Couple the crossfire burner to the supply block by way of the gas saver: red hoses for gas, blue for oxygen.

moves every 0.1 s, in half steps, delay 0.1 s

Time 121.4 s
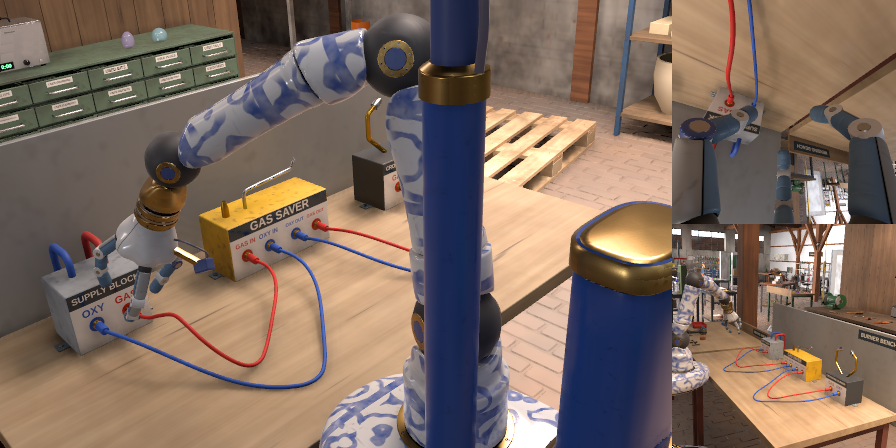C526 R416635474456589516433479429067t500458646i536521646m464521647e518548452

done
